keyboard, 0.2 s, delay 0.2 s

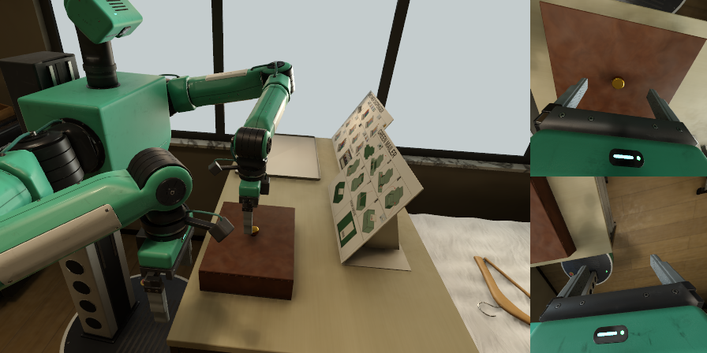R -134 436 386, 0 100 0, -10 0 -100, 110. L -14 513 694, 1 100 -1, 9 0 100, 108. Base. Camera 1469, 2 49 87, 100 -4 0

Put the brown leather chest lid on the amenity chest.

L> a30 r16 w2 z2
